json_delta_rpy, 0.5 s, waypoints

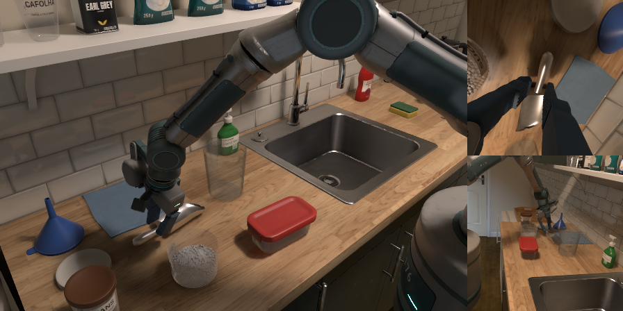R 736 -110 62, 26 -21 -94, 74 -58 34, 26. Camera 481 543 643, 8 -85 -51, -100 -10 0

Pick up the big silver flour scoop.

{"arm": {"position": {"x": 7.1, "y": -5.2, "z": -35.1}, "rotation": {"roll": 0.0, "pitch": -0.2, "yaw": 0.1}}}
